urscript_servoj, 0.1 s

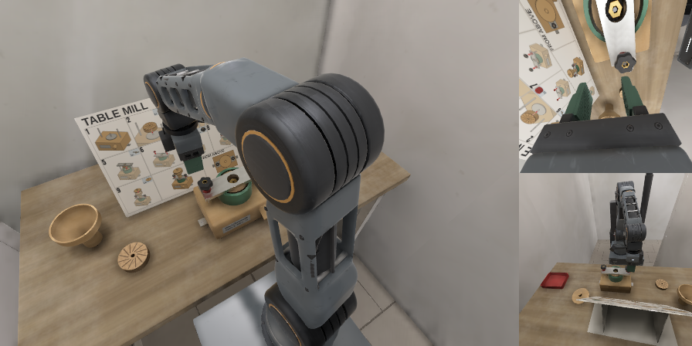R joints -8 6 107 0 66 102, 449 58 223, 1 0 -100, -100 7 -1, 48. Torso joints 488. Base. Camera 7 127 662, 56 -33 -76, -51 -86 0
servoj([-0.1450, 0.1012, 1.8741, 0.0040, 1.1563, 1.7840])
rq_move(124)
set_torso([0.488])
set_base([0.000, 0.000, 0.0000])

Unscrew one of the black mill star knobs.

servoj([0.0003, 0.0393, 1.9135, -0.0066, 1.1846, 2.0382])
set_base([0.000, 0.000, 0.0001])
